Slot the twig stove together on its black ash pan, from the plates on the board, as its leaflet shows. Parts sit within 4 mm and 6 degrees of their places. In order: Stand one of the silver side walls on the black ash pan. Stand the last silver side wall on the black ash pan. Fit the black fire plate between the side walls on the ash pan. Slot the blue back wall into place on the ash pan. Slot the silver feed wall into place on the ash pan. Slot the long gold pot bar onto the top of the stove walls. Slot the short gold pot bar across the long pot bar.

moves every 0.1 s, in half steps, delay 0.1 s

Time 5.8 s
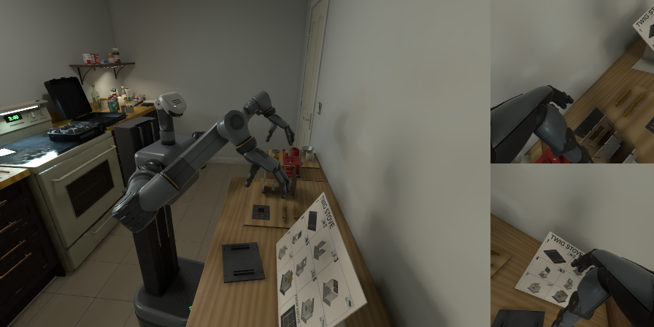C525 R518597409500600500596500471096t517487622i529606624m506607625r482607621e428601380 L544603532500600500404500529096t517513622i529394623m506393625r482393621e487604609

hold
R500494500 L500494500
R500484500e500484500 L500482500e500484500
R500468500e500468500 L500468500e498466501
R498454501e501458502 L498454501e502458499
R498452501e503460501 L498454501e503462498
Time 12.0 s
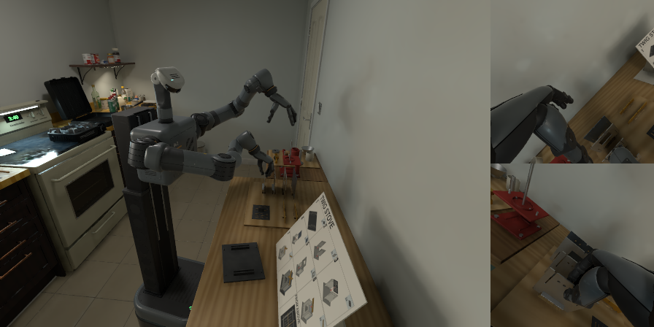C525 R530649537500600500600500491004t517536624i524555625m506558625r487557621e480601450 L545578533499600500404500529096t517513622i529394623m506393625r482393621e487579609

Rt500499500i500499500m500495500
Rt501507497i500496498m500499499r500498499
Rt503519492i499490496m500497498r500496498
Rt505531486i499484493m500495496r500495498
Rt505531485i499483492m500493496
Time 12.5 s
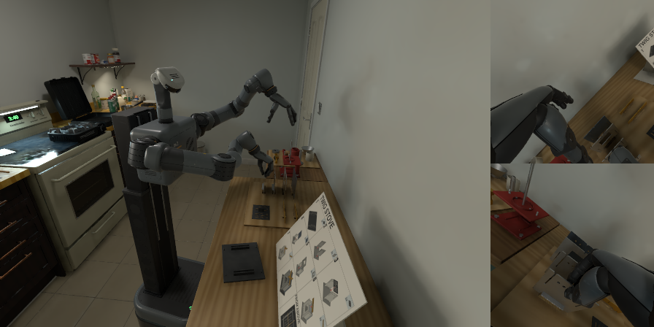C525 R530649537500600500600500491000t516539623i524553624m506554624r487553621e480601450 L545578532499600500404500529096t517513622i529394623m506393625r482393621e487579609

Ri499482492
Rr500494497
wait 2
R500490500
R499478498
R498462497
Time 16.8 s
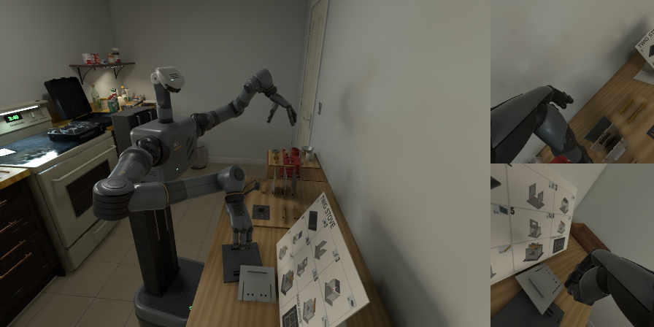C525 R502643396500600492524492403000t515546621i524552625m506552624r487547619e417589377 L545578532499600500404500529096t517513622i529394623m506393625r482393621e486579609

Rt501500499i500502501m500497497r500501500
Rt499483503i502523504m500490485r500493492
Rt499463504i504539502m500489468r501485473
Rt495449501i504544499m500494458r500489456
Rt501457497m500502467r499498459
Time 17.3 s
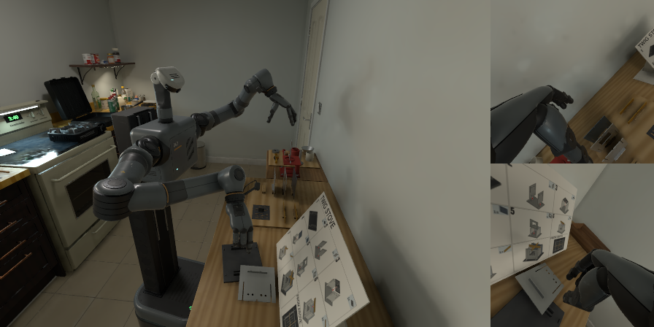C525 R502643396500600492524492403035t514513626i527587628m506541593r488535593e417589377 L545578532500600500404500529096t517513622i529394623m506393625r482393621e486579609

Ri502519496m500504483r499504476
Rt503489497
Rm500500498r500502497
Rt501498500m500499499r500502497
Rt501499500
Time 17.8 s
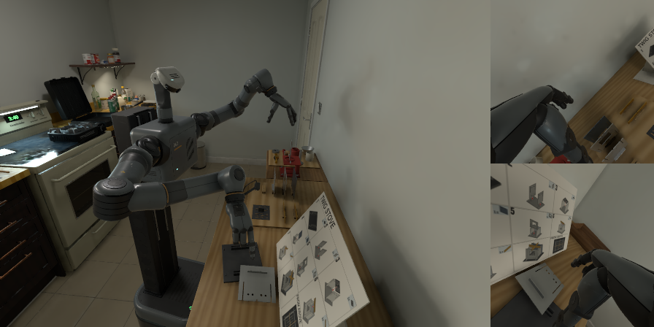C525 R502643396500600492524492403072t516486622i529606623m506545575r487540567e417589377 L544578532500600500404500529096t517513622i529394623m506393625r482393621e486579609

Rt501500500
Rt500503501i499492501
Rt500508502i499487502
R499500498502502499500t500512502i498484499
R498508497503504501500t500515500i499487494
R501518495505508501500t500512495i499488488
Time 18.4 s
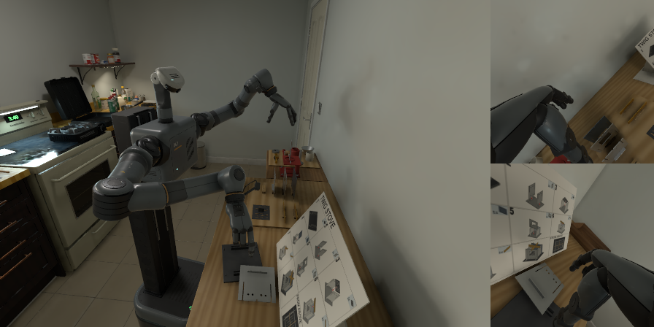C525 R501644396500600493522493403051t517499624i527588623m506544575r487540567e417589377 L544578533500600500404500529096t517513622i529394623m506393625r482393621e486579609

R507528491511512503500t500511491i499489486
R515534486514516503500t500512485i499489490
R524538490515520502500t500511488i499490495
R533538492515524502500t500510493i499490499
R533536497515522502500t500510498i499495500
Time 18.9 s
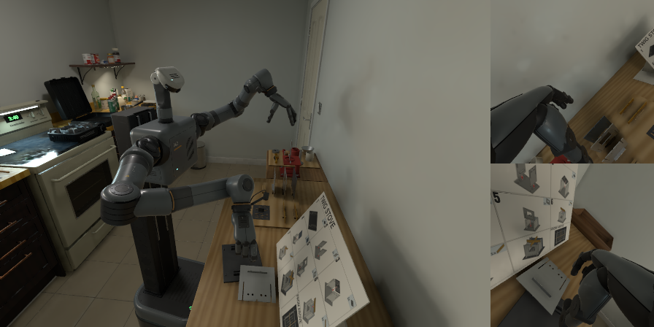C525 R505652394498600504509504400026t517516609i526572609m506544575r487540567e421593378 L544578532500600500404500529096t517513622i529394623m506393625r482393621e486579609

R528530500514518501500t500505499i499495500
R522524501512514500500
R516522500509512499500t500501500
R512516500t500502500
R505512501502502499500t500503500
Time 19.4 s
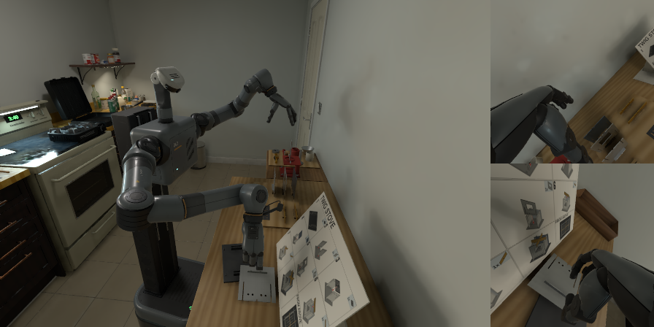C525 R512659394498599516494516401016t517523608i526566609m506544575r487540567e428599380 L544578532500600500404500529096t517513622i529394623m506393625r482393621e486579609

R503506501t500503500
Rt501502499i500497499m500500499
R499500498500500500500t500502500i500499500m500499500
Rt500502499i500498499
Rt500501500i500501500m500500501
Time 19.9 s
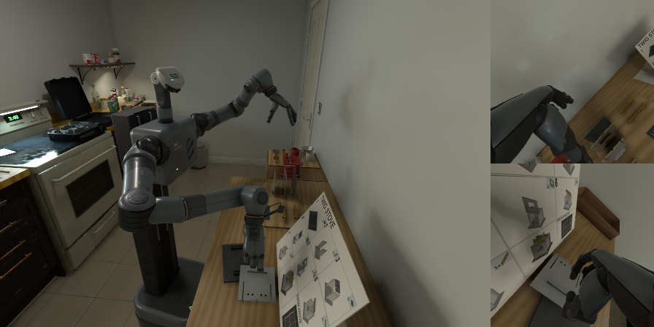C525 R512661394498599516494516402011t517526607i526564609m506544575r487540567e429600380 L544578533500600500404500529096t517513622i529394623m506393625r482393621e486579609

hold
R500502500e502492499
R498510501
R498520501
R499536503
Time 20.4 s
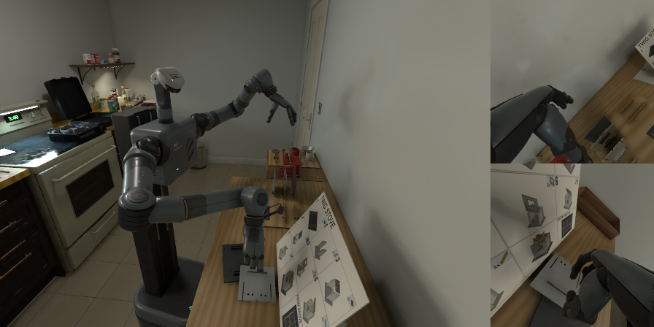C525 R512663394498599516494516402011t518527607i526565608m506544575r487540567e429600380 L544578533500600500404500529096t517513622i529394623m506393625r482393621e487579609

R501542502
R501540502
R500530500
R500520500
R498510501
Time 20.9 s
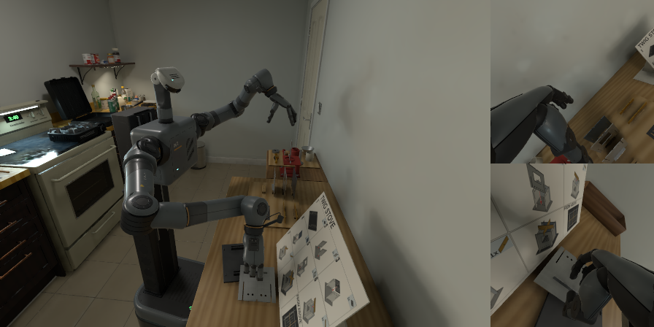C525 R512671394498599516493516402011t518527607i526565608m506544575r487540567e430604381 L545578532499600500404500529096t517513622i529394623m506393625r482393621e487579609

R498504501501500502500
hold
R503500501500500500500
hold
R500502500
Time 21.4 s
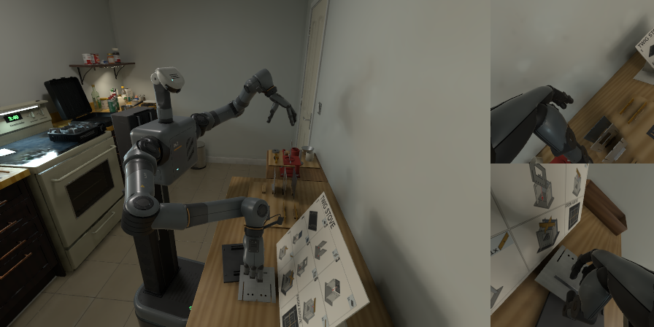C525 R512673395498599517493516402011t518527607i526565608m506544575r487540567e430605381 L545578532500600500404500529096t517513622i529394623m506393625r482393621e486579609

R500506500
R500510500
R500512500499500498500
R499512498
R500512500
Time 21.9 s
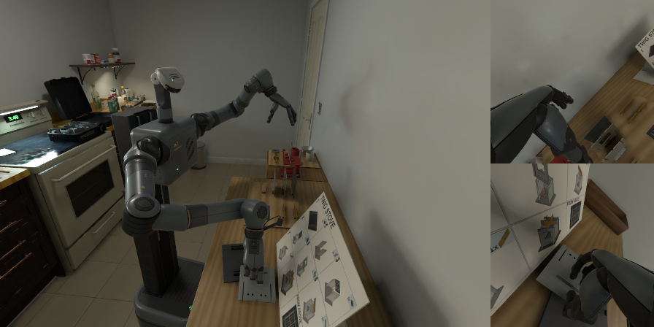C525 R513675395498599516494516401011t518527607i526565608m506544575r487540567e430606382 L545578532500600500404500529096t517513622i529394623m506393625r482393621e486579609

R500500500
Ri500501501
hold
hold
hold
hold
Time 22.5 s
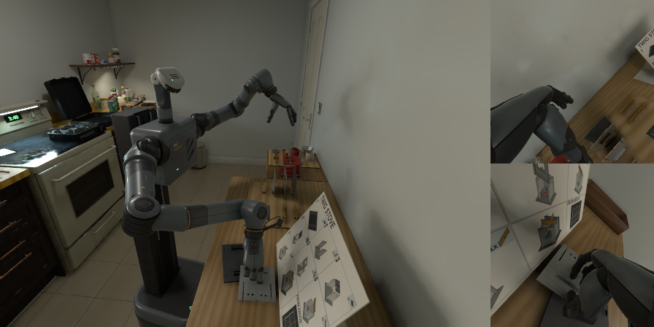C525 R513675394498599516494516401011t518527607i526565609m506544575r487540567e430606382 L544578533500600500404500529096t517513622i529394623m506393625r482393621e486579609

Rt500501500i500499500
Rt500505500i500495500
hold
R500502500i500495500
Ri500495500
Ri500495500
Rt500501500i500496500
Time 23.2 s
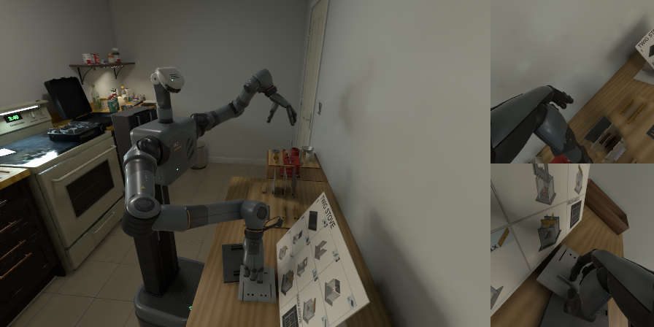C525 R513675394498599516493516401003t518532607i525559609m506544575r487540567e430606382 L544578533500600500404500529096t517513622i529394623m506393625r482393621e487579609

Rt500503500i500496500
R500504500i500496500
Rt500504501i500496501
R498502501t500504501i500496501
Ri500501501
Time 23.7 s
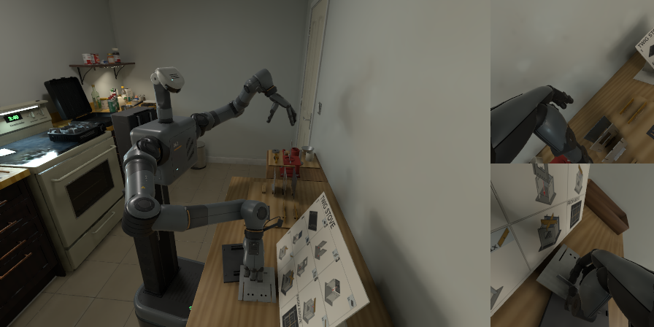C525 R513675394499599516493516401000t518535607i524553608m506544575r487540567e430606382 L544578533500600500404500529096t517513622i529394623m506393625r482393621e487579609

Rt500503498i500496497m500500499
Rt501509494i499490492m500500497r500500497
R500502500t502515491i499484488
Rt503516491i499484489m500500497r500500497
R500500500t503516491i499484489m500500497r500500497
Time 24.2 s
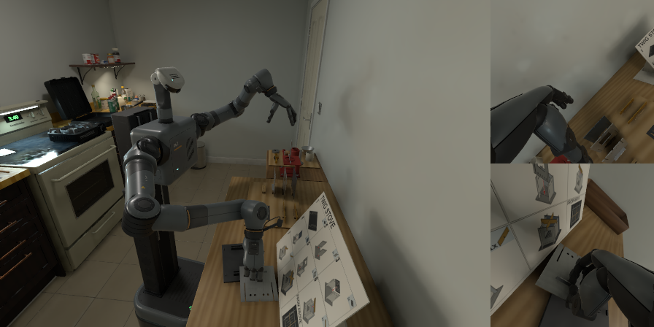C525 R512675394498599516493516402000t517538606i524551608m506544573r487541564e430606382 L544578533499600500404500529096t517513622i529394623m506393625r482393621e486579609

Rm500500497r500500497
R500502500m500500497r500500497
Rm500500497r500500497
hold
Rm500500497r500501497
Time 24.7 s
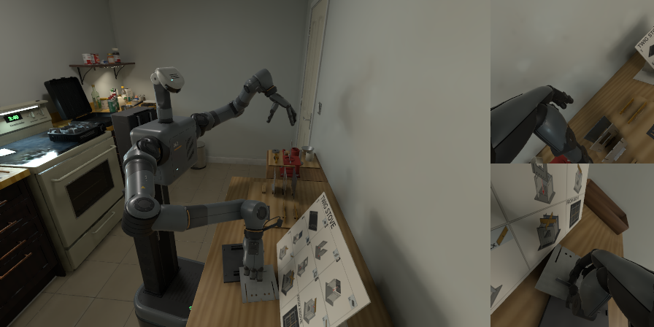C525 R512675394498599516493516401000t517538607i524551608m506544568r487541560e430606382 L544578533500600500404500529096t517513622i529394623m506393625r482393621e486579609

hold
Rm500500497
Rm500500497r500501499
hold
hold
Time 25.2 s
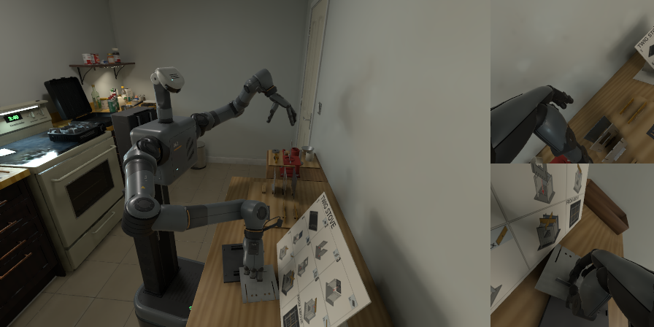C525 R512675394499599516493516401000t517538607i524551608m506544565r487542557e430606382 L544578533500600500404500529096t517513622i529394623m506393625r482393621e486579609

R497500502
R492500502
R487498501
R482498501
R479496503
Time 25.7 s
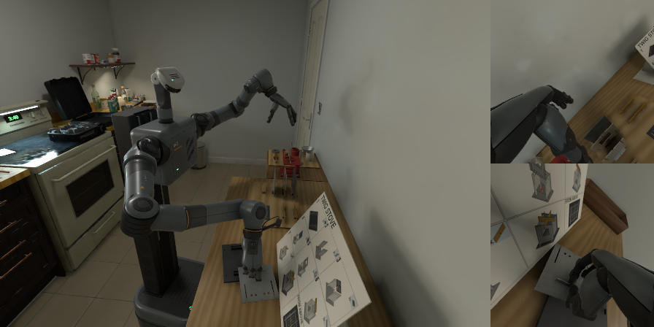C525 R511675395498599516494516401000t517538607i524551608m506544563r486542557e429606381 L545578533499600500404500529096t517513622i529394623m506393625r482393621e486579609

R476496503
R478492502
R482488501
R487482501
R488478503
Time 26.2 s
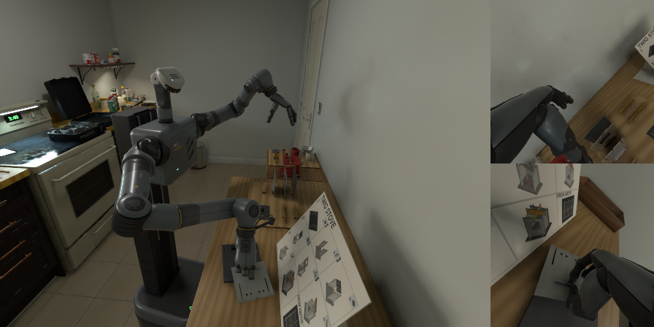C525 R505674395498599516494516401000t517538607i524551609m506544563r486542557e424604380 L545578532499600500404500529096t517513622i529394623m506393625r482393621e486579609

R489472502t505518490i499483487m500501500r500501500
R493468500
R495466499
R496468500
R498480501i499482485
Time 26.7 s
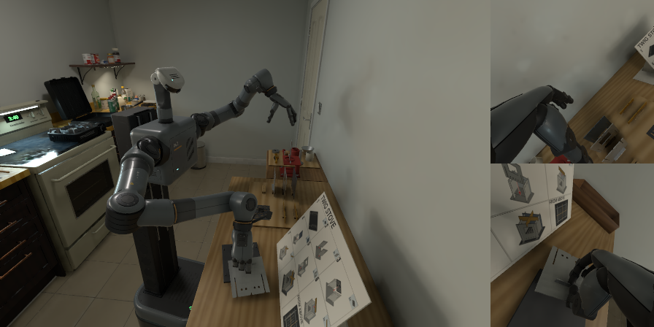C525 R503667395498599516493516402000t517539607i524551609m506545563r486543557e422600378 L545578532499600500404500529096t517513622i529394623m506393625r482393621e487579609

hold
hold
L501504495t500498501i500502501m500503500r500503500
L504512488t500492502i499508501m500508500r501508500
L510526478499496505500t500489501i499511501m500512500r501512500
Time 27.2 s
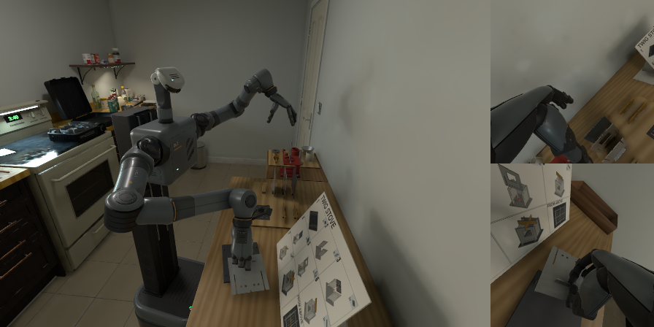C525 R503664395498599516494516402000t517539607i524551609m506545563r486543557e421599378 L545578532499600500404500529096t517512622i529395624m506395625r482395621e487580608

L515542470498492513500t500490501i499511500m500512500r501512500
R500498500 L522556466498486520500t500488500i499511500m500512500r501512500
L525564464498482524500t500488500i499512500m500512500r501512500
L525568464498482527500t500488500i499512500m500512500r501512500
L527570463496482528500t500488500i499512500m500512500r501512500
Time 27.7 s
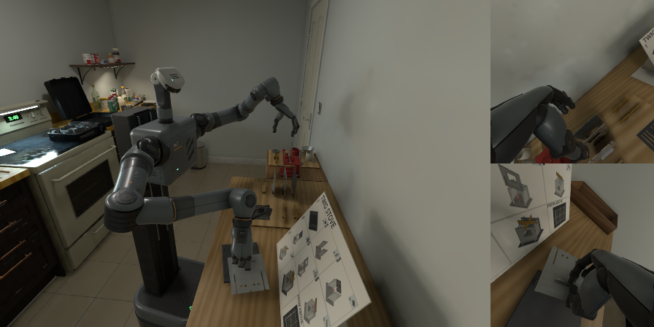C525 R503664395498599516494516402000t517539607i524551609m506545563r486543557e421599378 L549592523483599497403484518063t517494624i527414625m506413625r484414621e496585599

L528570465494480529500t500489500i499512500m500512500r501512500
L530570464494478529500t500490500i499511500m500512500r501511500
L533570462491480528500t500491500i500505500m500505500r500505500
L536566460491480528500t500501500r500504500
L538558454490480527500t500494499i500505499m500503499
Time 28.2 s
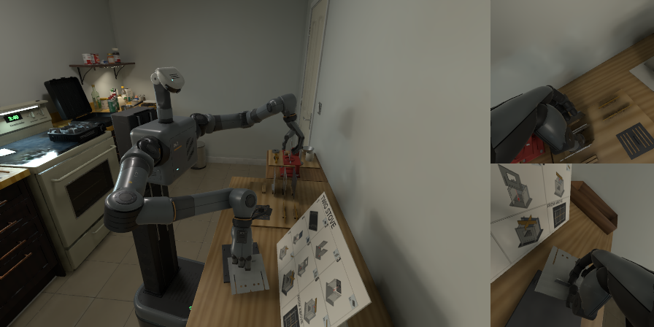C525 R503664395498599516494516402000t517539607i524551609m506545563r486543557e421599378 L556609513460591488408460504034t517480624i526429625m506429625r485429621e503592589

L540546446490480527500t500499500i500502500m500503500
L540528439489480525500t500495499i500503499m500501499
L538512435489480525500t501486497i499507498m500504499
L531498439490482522500t500498500i500501500m500501500
L525488445490484518500t500493499i500503500m500502500
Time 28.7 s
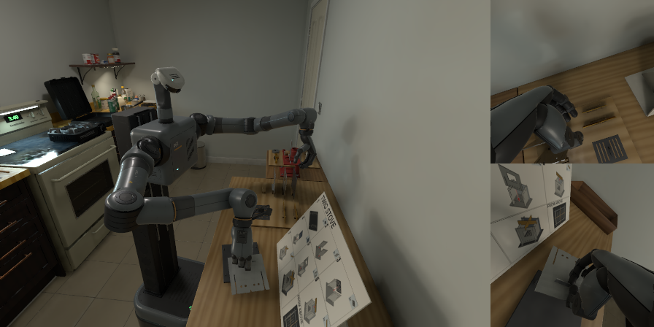C525 R503664395498599516494516402000t517539607i524551609m506545563r486543557e421599378 L566619498442576471422438493025t517474623i525433624m506431624r485430621e510595569

L519482454491488512500t499506502i500495502m500498501
L514482461495492508500
L510488473
L505494485i500499500
L501498495
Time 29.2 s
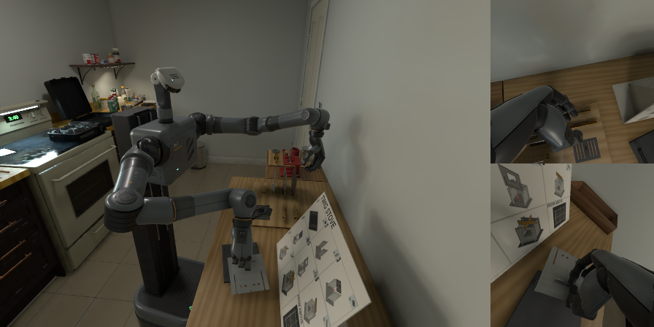C525 R503664395498599516494516402000t517539607i524551609m506545563r486543557e421599378 L571615485437567462431429489027t517475624i526431625m506431624r485430621e512589552

hold
L501498502498500501500
hold
hold
R500490500498498501500 L497500499
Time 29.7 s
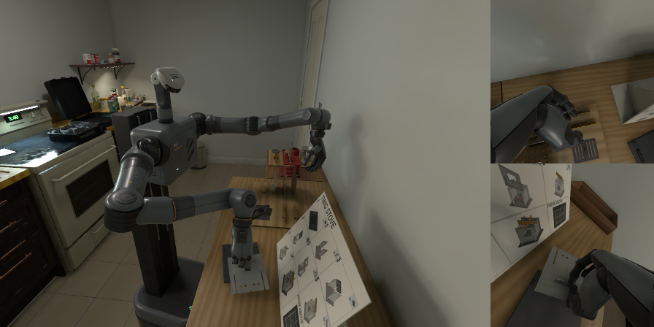C525 R503664395498599516494516402000t517539607i524551609m506545563r486543557e421599378 L571614485436567461431428490028t517475624i526431625m506431625r485430621e512589552

R500478500
R500460500496492500500
R503448501491486501500
R510446501487478498500
R518448503485472498500
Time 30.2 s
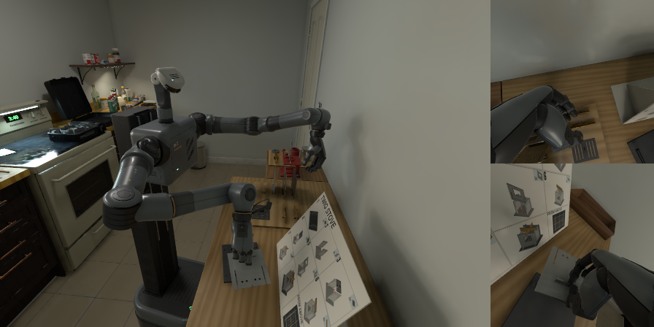C525 R503657395497599513499513401000t517539607i524551609m506545563r486543557e421596378 L571615484436567461431428490028t517475624i526431625m506431625r485430621e512589552

R526454508483470499500e513486502
R533460515482468497500e518488503
R534466522483468494500e521492504
R534470529483468494500
R532472534483468494500
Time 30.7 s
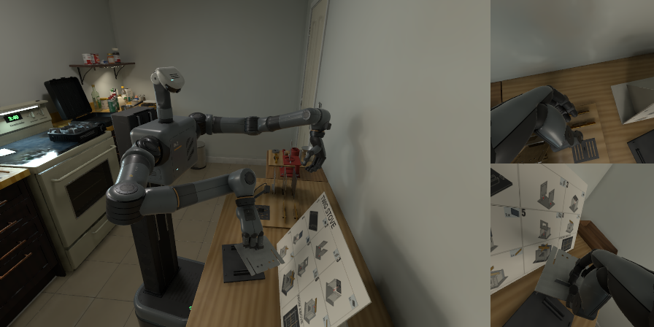C525 R510646397498600497527497404000t517539607i524551609m506545563r486543557e424593378 L571615485436567461431428490028t517475624i526431625m506431625r485430621e512589552

R530476538483468491500
R528480539485468490500
R525484541485468490500
R524486544487468489500
R522488545486468488500
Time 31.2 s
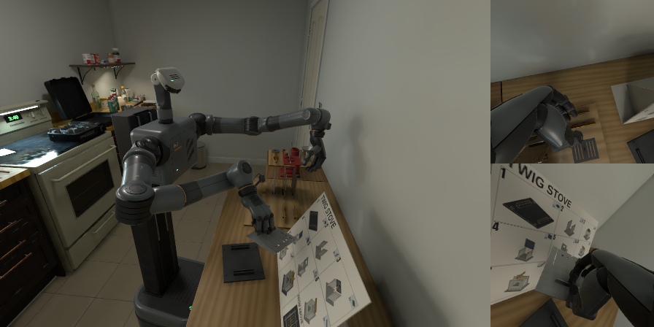C525 R519640407508598482553481418000t517539607i524551609m506545563r486543557e429594380 L571615485436567461431428490028t517475624i526431625m506431625r485430621e512589552

R522490548487468487500
R519494547487468487500e503502501
R519496547489468486500e504504502
R517498548489466486500e501508502
R515502549491466485500e497508499
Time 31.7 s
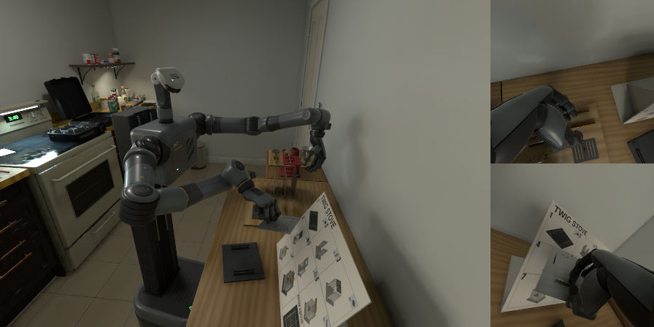C525 R525638419526593475572464440000t517539607i524551609m506545563r486543557e431596380 L571615484436567461431428490028t517475624i526431625m506431625r485430621e512589552

R514504547492468484500e497506499
R514504547492468484500
R513506548494468483500
R510508548494468483500
R511508545496468481500t506517490i499481484
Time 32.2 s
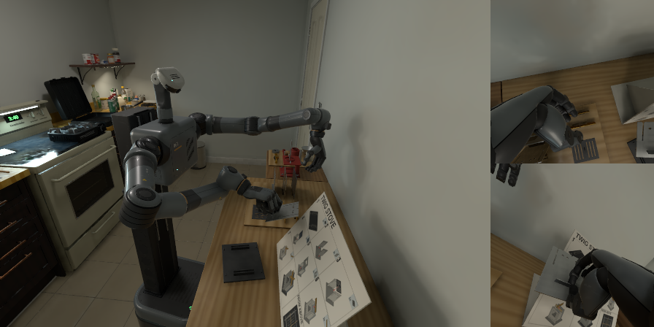C525 R530639432546586479580449467000t517539607i524551609m506545563r486543557e431598381 L571615485436567461431428490028t517475624i526431625m506431625r485430621e512589552

R511510545496468481500
R509512546499468482500
R509514546499468482500
R508516544500468481500e497516502
R508518544501468483500e497516502
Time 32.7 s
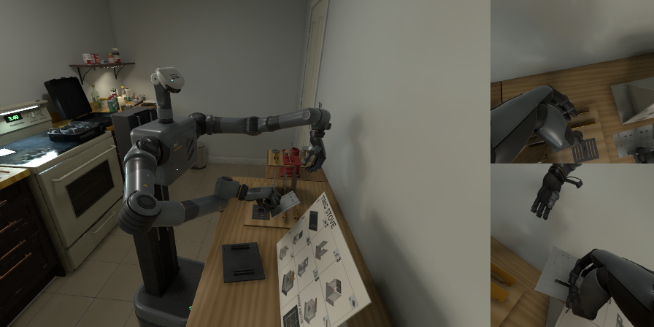C525 R534642445564577492576436493000t517538608i524550610m506545563r486543557e429604381 L571615484436567461431428490028t517475624i526431625m506431625r485430621e512589552

R507516543501468483500e498520504
R507518543504470484500e501524506
R508520540503474486500
R506520538503482489500
R505520536503488493500
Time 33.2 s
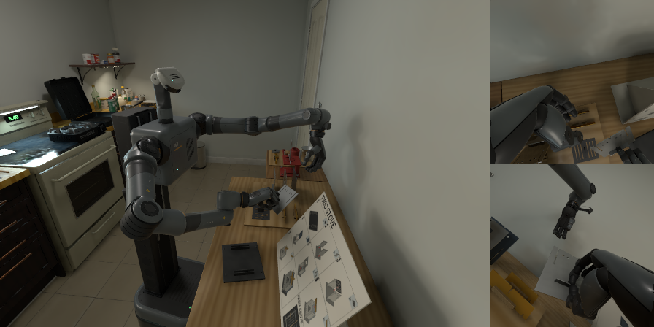C525 R536647458574566512565425512000t517538608i524550609m506545563r486543557e430610383 L571615484436567461431428490028t517475624i526431625m506431625r485430621e512589552

R505514527502494496500
R502508515
R500504507
hold
hold
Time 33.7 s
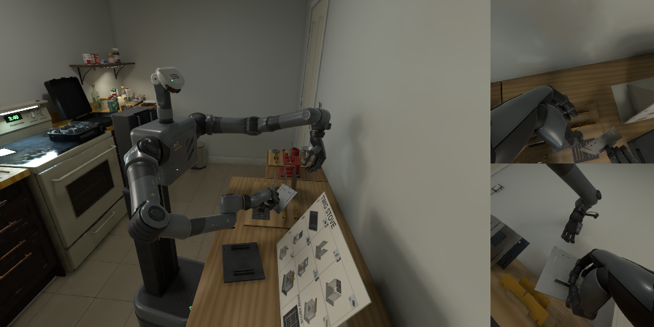C525 R538651464575564516562423515000t517538608i524550609m506545563r486543557e433615385 L571615485436567461431428490028t517475624i526431625m506431625r485430621e512589552

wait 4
R497496499
hold
R500498500
hold
hold
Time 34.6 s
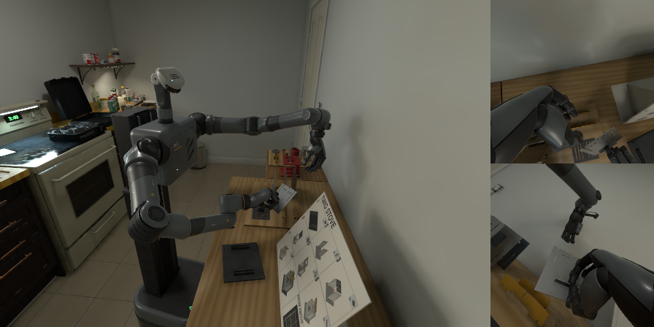C525 R537650464575564516562423515000t517538608i524550609m506545563r486543557e433615385 L571615485436567461431428490028t517475624i526431625m506431625r485430621e512589552

L495504499
L489512493
L478522487
R498498501 L468532482e498526524
L462540479e498528527
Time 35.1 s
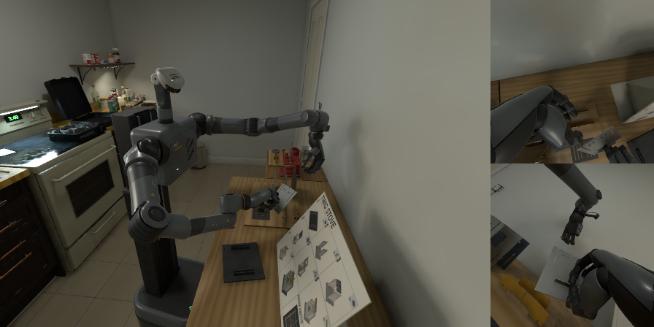C525 R537650464575564517562423515000t517538608i524550609m506545563r486543557e433615385 L569617483436567461431428490028t517475624i526431625m506431625r485430621e512592554

L460544475
L464538479
L471530482
L479520489
L487512494
